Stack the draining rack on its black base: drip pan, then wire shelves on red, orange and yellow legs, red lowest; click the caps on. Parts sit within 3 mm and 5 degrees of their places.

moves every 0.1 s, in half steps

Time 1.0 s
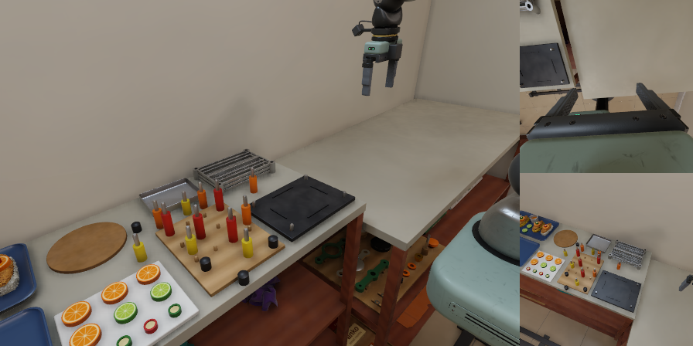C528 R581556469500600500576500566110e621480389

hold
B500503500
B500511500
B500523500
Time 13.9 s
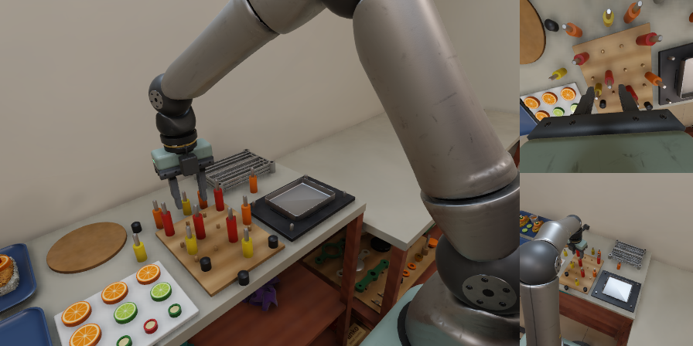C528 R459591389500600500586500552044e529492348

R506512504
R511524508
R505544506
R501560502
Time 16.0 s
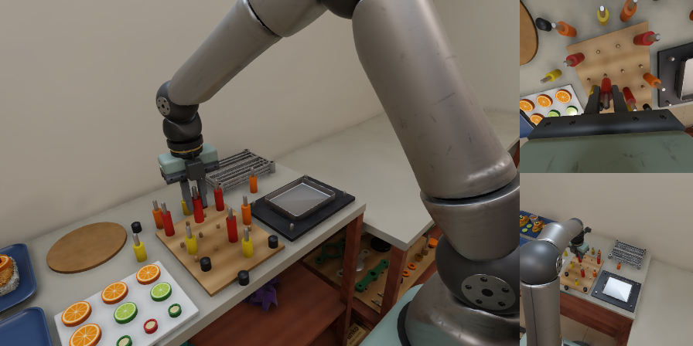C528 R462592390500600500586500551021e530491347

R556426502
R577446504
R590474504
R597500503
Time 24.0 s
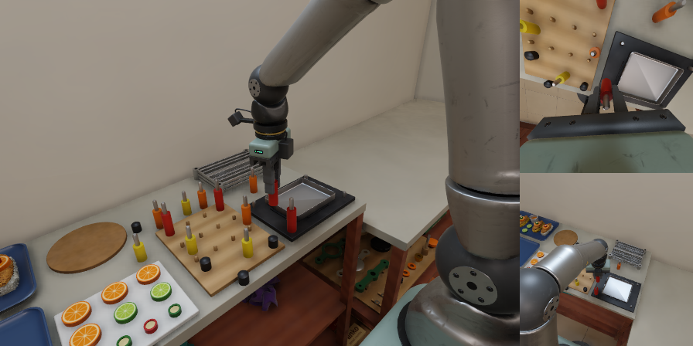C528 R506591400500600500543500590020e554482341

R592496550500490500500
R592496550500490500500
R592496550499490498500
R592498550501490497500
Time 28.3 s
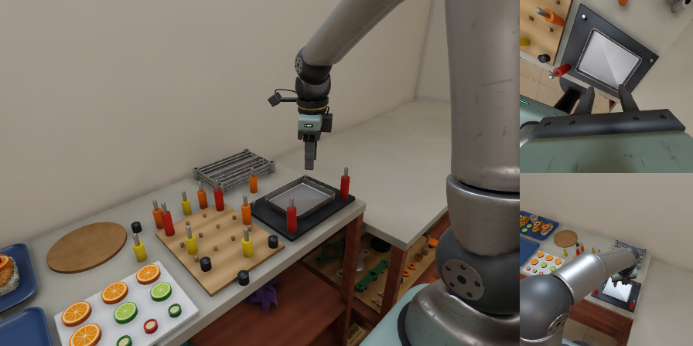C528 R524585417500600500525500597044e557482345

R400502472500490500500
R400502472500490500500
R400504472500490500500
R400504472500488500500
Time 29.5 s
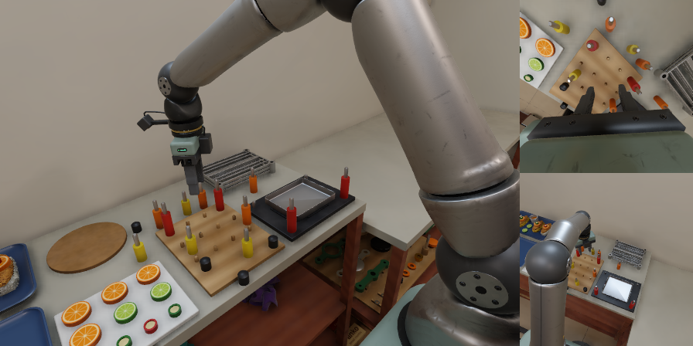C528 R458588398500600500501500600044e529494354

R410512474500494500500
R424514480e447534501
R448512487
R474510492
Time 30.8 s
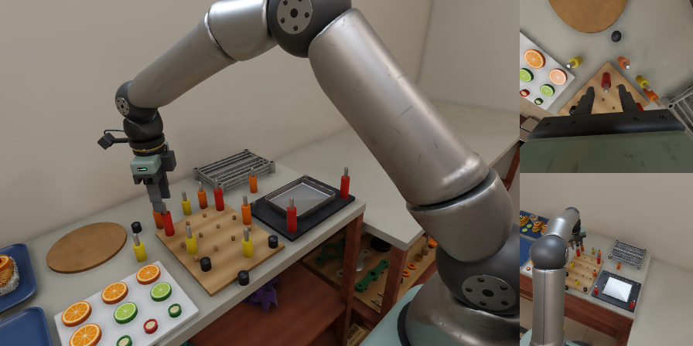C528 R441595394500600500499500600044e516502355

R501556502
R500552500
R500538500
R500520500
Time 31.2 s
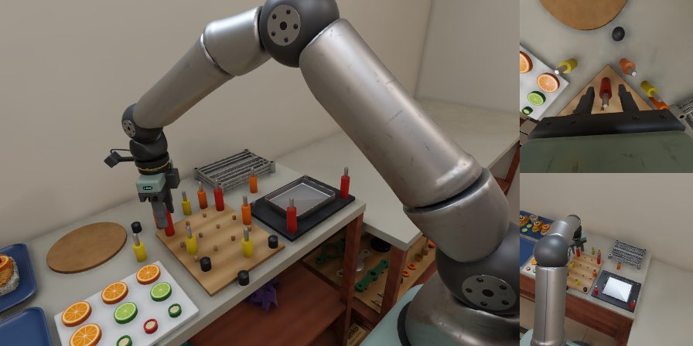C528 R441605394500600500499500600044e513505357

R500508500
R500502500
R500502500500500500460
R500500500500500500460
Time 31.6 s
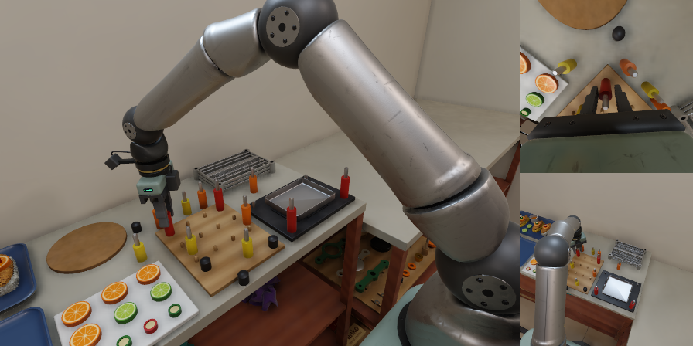C528 R441606394500600500499500600021e513506357

R500500500500500500470
R500500500
R500498500
R500488500
R502474499
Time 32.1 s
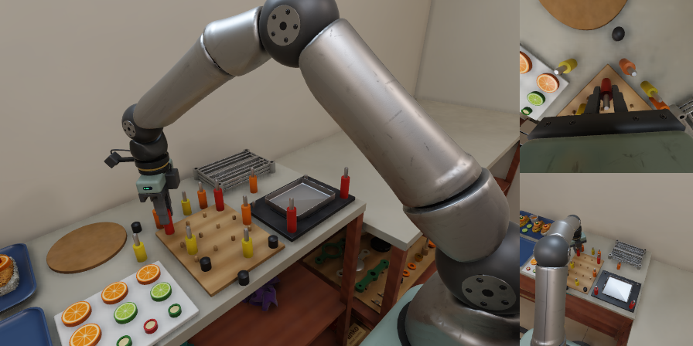C528 R441604394500600500499500600021e513505357

R508454503
R518440509
R542440520
R568448532
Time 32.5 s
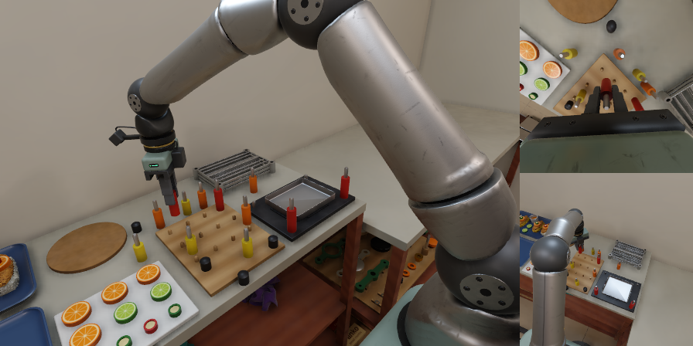C528 R448592397500600500498500600021e520500356

R585466540
R591482543
R594494544
R596498543
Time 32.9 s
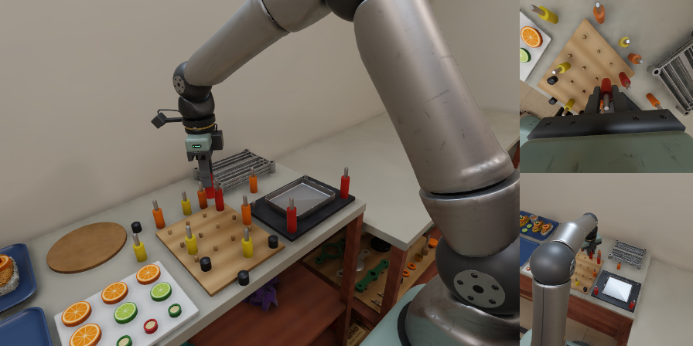C528 R469589406500600500499500600021e532493355

R596502543
R594506544
R581510539
R563512530
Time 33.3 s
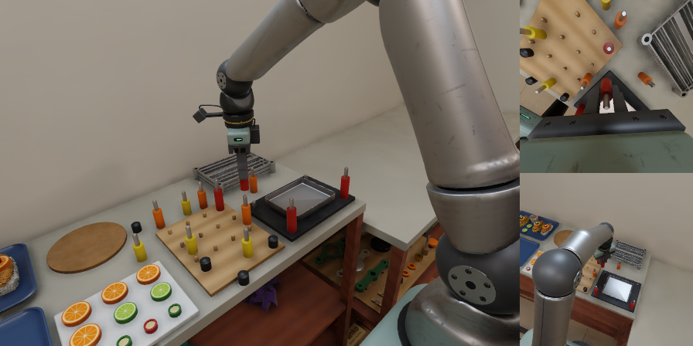C528 R488590415500600500499500600021e541490356

R537512518
R515508508
R503504501
R502502499
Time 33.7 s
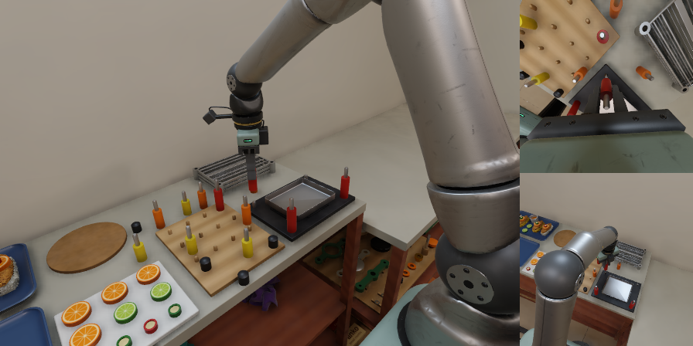C528 R491592417500600500499500600021e543489357

hold
hold
hold
R500514500
R500532500
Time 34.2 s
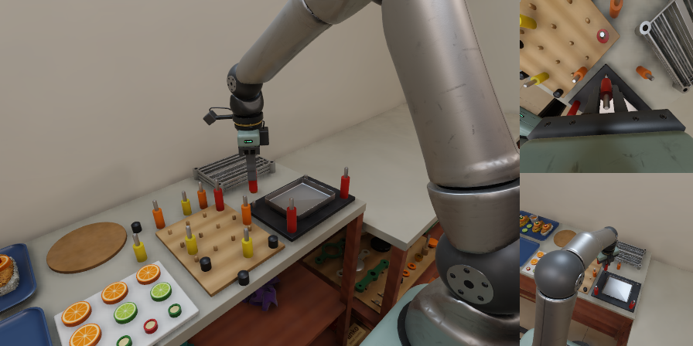C528 R491593417500600500499500600021e542490357

R501540502
R500540500
R500534500
R500528500
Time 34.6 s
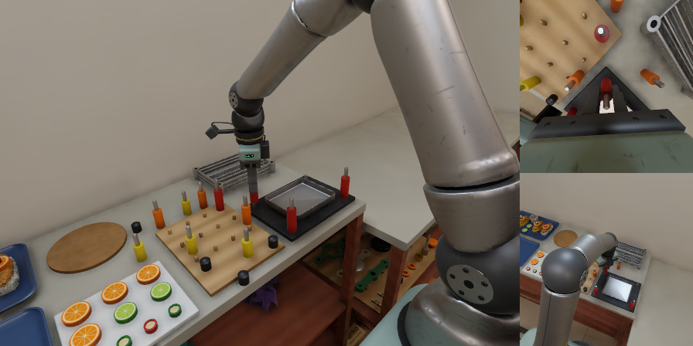C528 R491602417500600500499500600021e540492360

R500524500
R502524499
R502522499
hold
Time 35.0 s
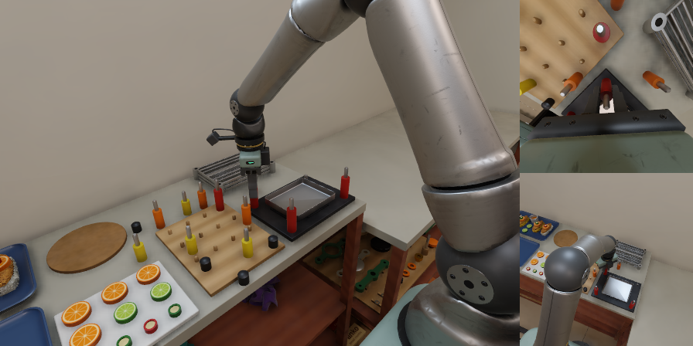C528 R491605417500600500499500600021e539493361

R500506500
R501502502
hold
R502500499
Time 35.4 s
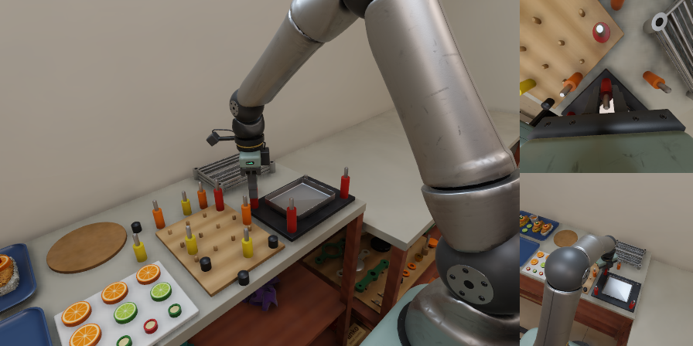C528 R491605417500600500499500600021e539493362

hold
hold
R501500502500500500524
hold
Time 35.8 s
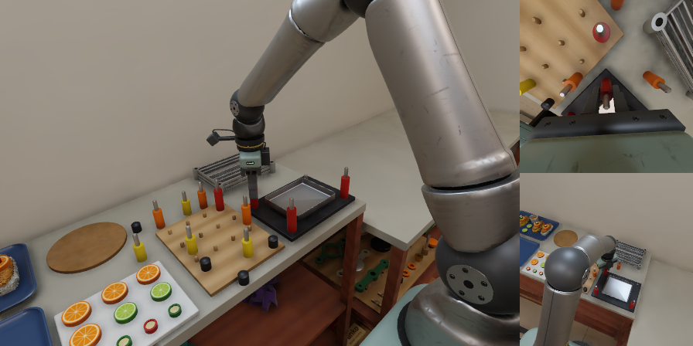C528 R491605417500600500499500600038e539493361

hold
hold
R499492498
R499478498
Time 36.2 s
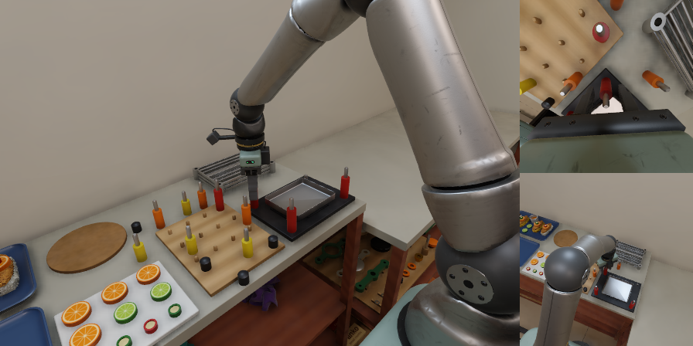C528 R491604417500600500499500600045e539493361

R487462500500496500500
R462450500500492500500
R437450499500486500500
R420458498500480500500
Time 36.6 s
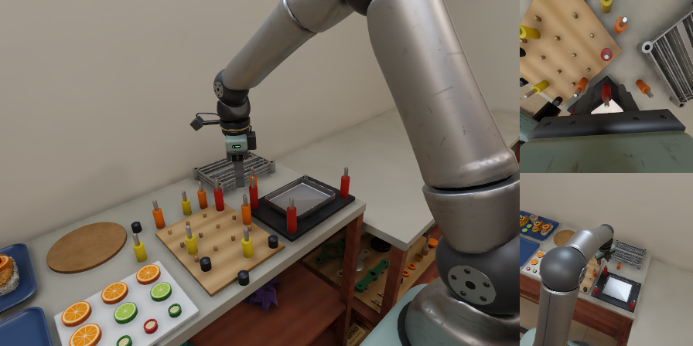C528 R481593417500600500490500600045e539492359

R418472499500482500500
R428484498500486500500
R451494499500492500500
R476504500
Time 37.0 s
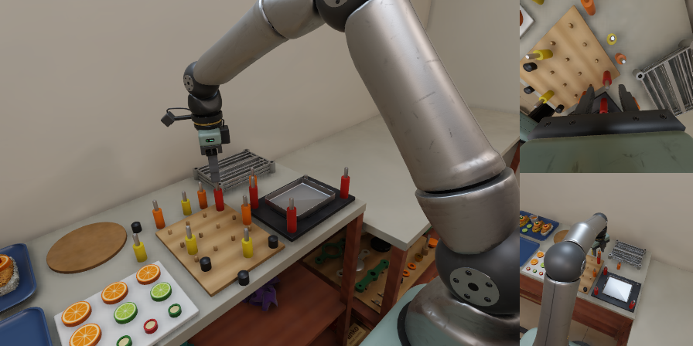C528 R468590417500600500481500598045e532496362

R494506501
hold
hold
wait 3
R504512503
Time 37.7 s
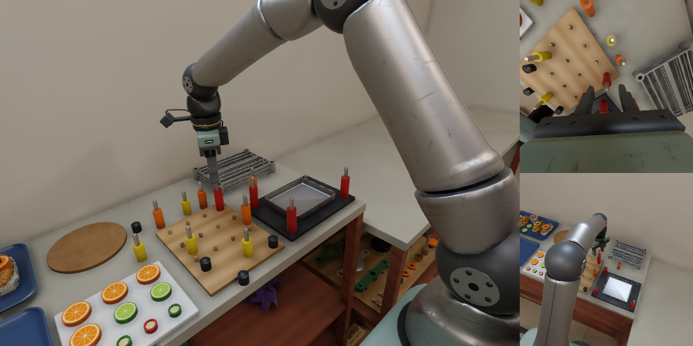C528 R468591417500600500482500598045e531497362

R506528504
R504548505
R501558502
R500552500
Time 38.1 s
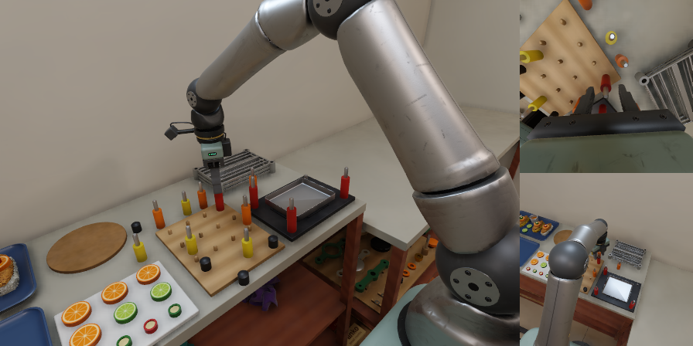C528 R468601417500600500482500598045e529499365

R500536500
R500520500
R500510500
hold
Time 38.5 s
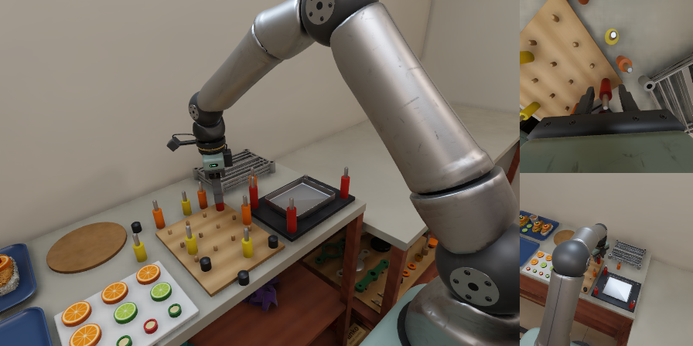C528 R468606417500600500482500598045e528501367

hold
R500500500500498500460
R500500500500498500460
R500500500500500500460
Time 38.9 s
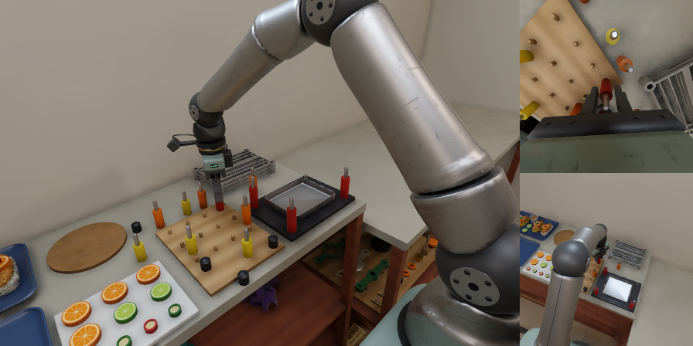C528 R468606417500600500481500598021e528501367

R500500500500502500479
R500498500
R500488500
R501474502
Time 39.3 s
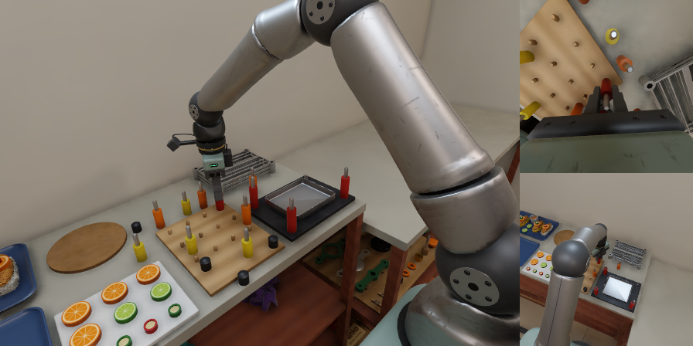C528 R468605417500600500482500598021e528501366

R512458506
R526450512
R550452527
R574462540
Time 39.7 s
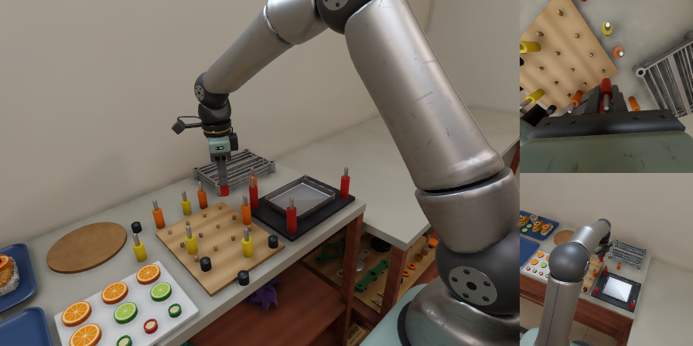C528 R474595421500600500482500598021e533497364

R587472548
R589482549
R591490548
R592492550
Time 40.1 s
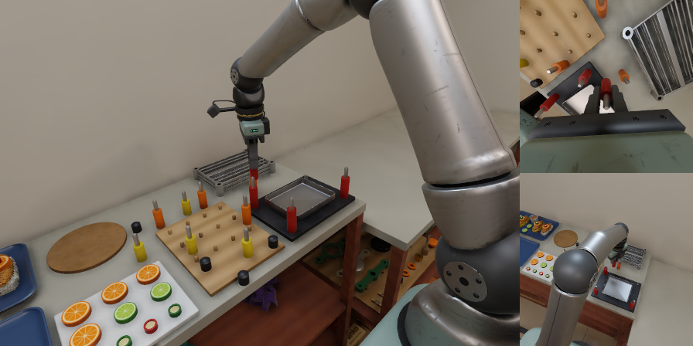C528 R494591431500600500482500598021e543493365

R590494550
R592498550
R592500550
R589500549
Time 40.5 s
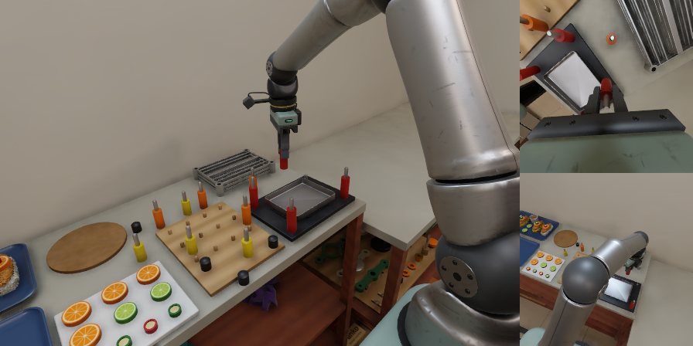C528 R515590442500600500481500598021e551493368

R577504541
R562508533
R536508521
R515506508
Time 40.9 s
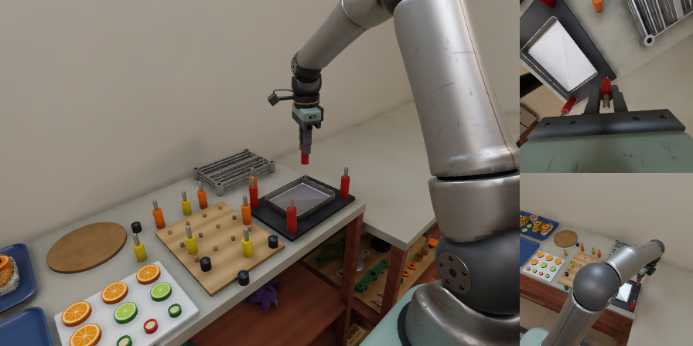C528 R528591450500600500481500598021e555494372

R504504503
hold
R500500500
hold
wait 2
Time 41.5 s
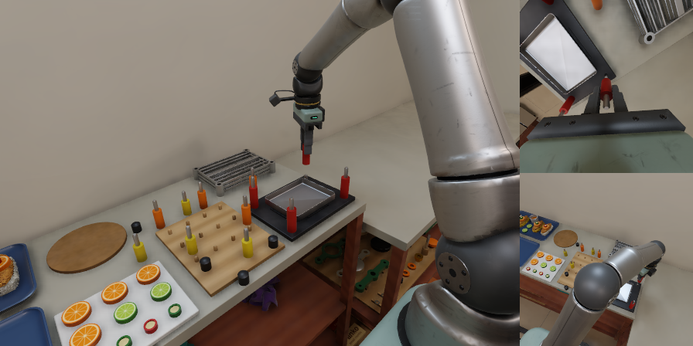C528 R529592450500600500482500598021e555494372

R500516500
R500532500
R500542500
R500540500
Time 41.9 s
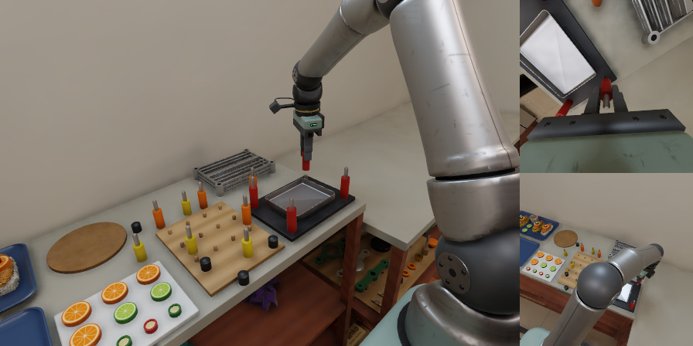C528 R529598450500600500482500598021e554496374

R500534500
R500528500e489508510
R500524500
R500526500
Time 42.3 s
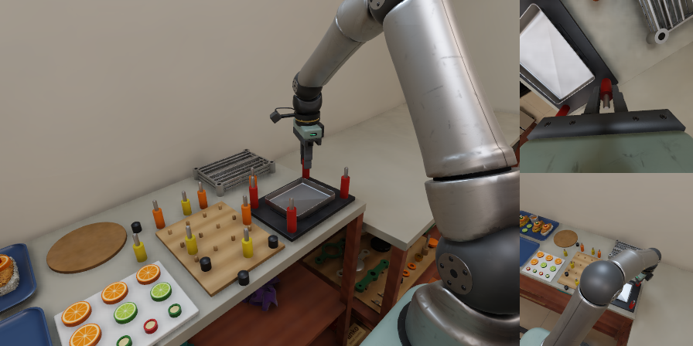C528 R529604450500600500482500598021e553498376

R500522500
hold
R500506500
R500502500
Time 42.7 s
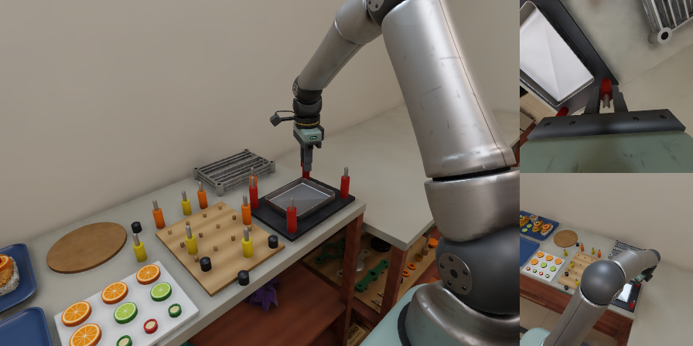C528 R529605450500600500482500598021e553498377

hold
hold
R500500500500498500524
hold
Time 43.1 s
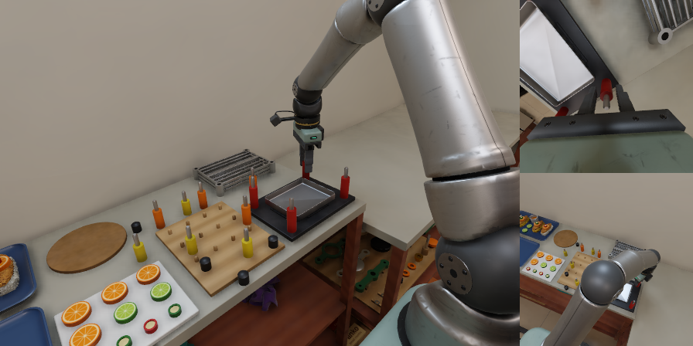C528 R529605450500600500481500598045e553498377

hold
hold
R500492500
R500476500
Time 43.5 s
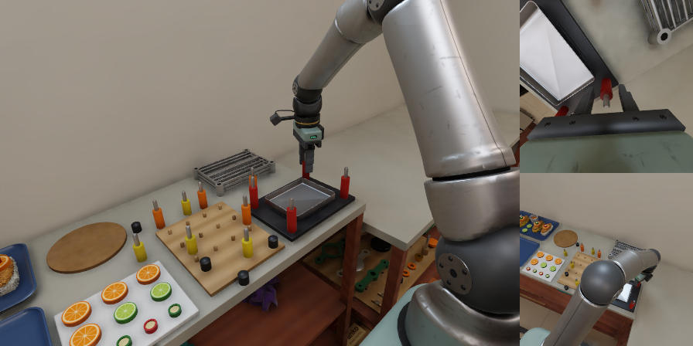C528 R529604450500600500481500598045e553498377

R492454506500498500500
R479432512500494500500
R457432520500486500500
R434448533500478500500
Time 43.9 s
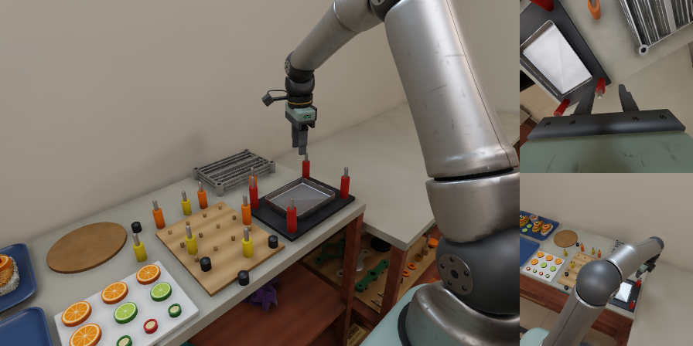C528 R522590453500600501473499596045e552496374

R418470543497472499500
R413486545500472500500
R410500544500472500481
R409510545500470500500
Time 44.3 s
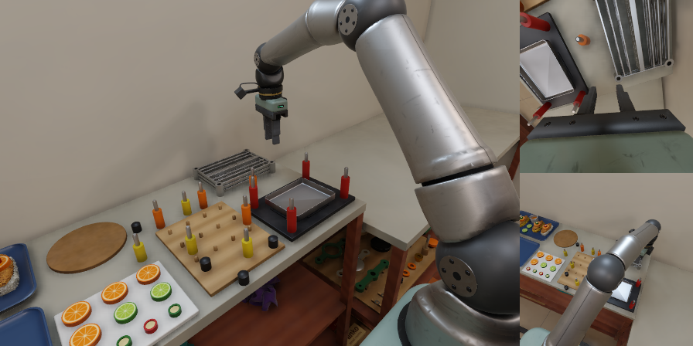C528 R503588463500600499453501588025e544506384

R409518547501470502500
R413522545501472502500
R424528540500478500500
R442538532502488499500
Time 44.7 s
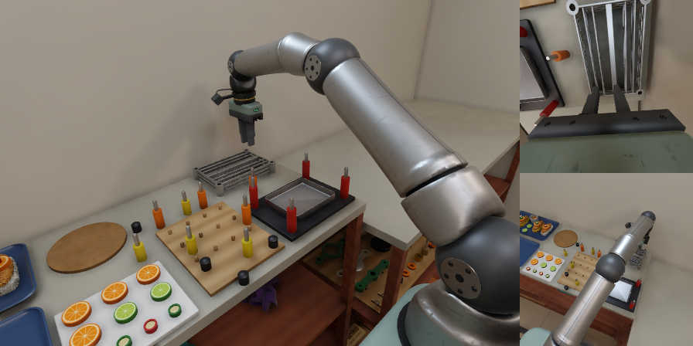C528 R485594472501600499437501578026e533525395

R465534519503494501500
R484520508
R495508504
hold
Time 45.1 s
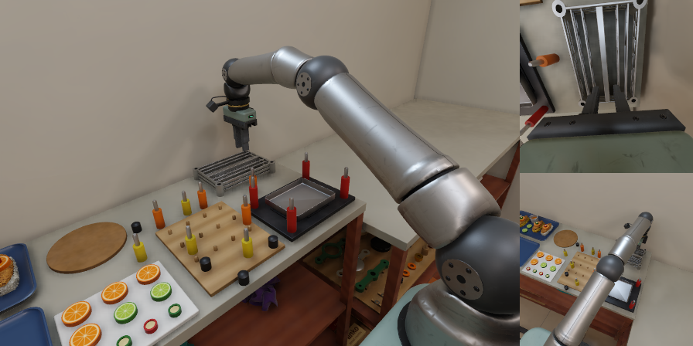C528 R481598474500600500436500577026e529533398

hold
R502498499
hold
hold
hold
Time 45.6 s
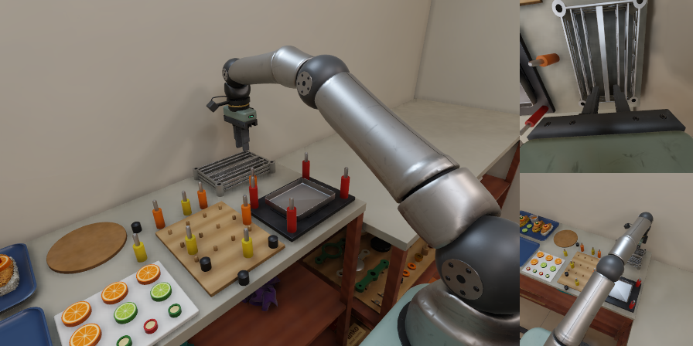C528 R481598474500600500436500577026e529532398

R500514500
R500528500
R503544501
R503552501
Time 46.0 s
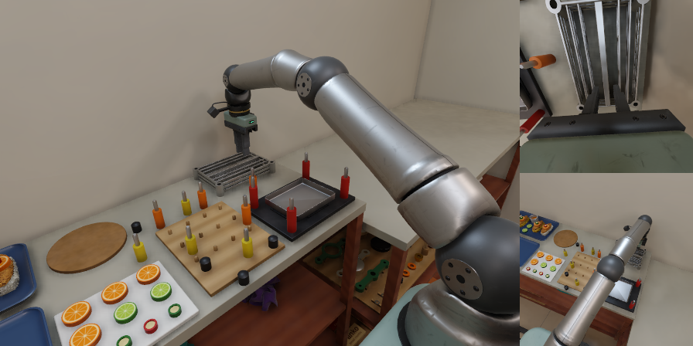C528 R482603474500600500436500577026e529533398

R500546500
R499532498
R500518500
R500508500
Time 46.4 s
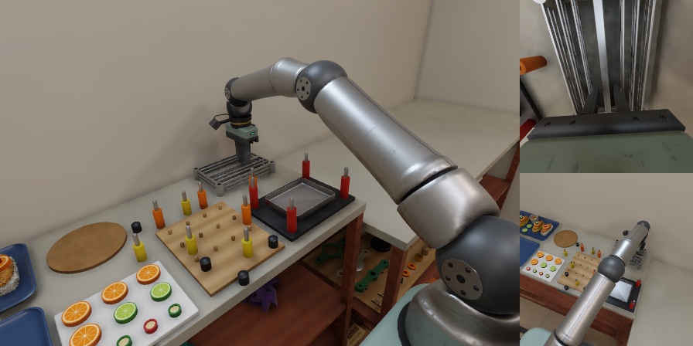C528 R482611474500600500436500577026e529535399

R500504500
hold
R500500500500500500475
hold
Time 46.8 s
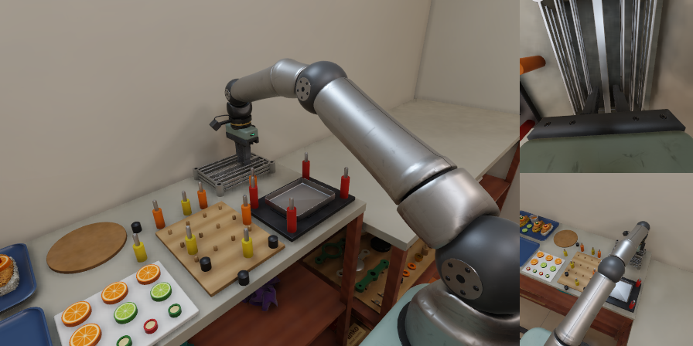C528 R482611474500600500436500577011e529535399

hold
hold
R500498500
R500486500
R500472500
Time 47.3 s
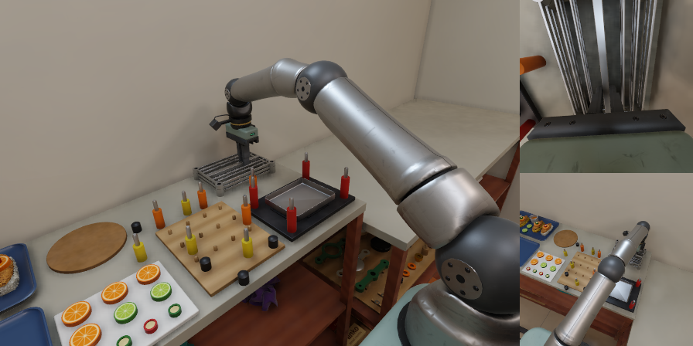C528 R482611474500600500436500577011e529535399

R505450496
R512430488
R530420470
R548426451
